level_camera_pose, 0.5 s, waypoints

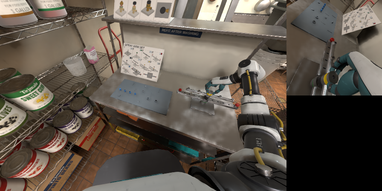R 480 497 465, 1 100 0, -81 1 58, 23, tips 15 28 124, 24 66 125, 6 66 125, -10 40 61, -21 39 55. Base. Camera 1524, 0 76 65, 100 0 0
R620624366501600500419501558023t500500500i500500500m500500500r500500500l500500500 B500500500

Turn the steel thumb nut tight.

R620624366501600500479500598008t503518495i498491497m500491497r500501496l500501497
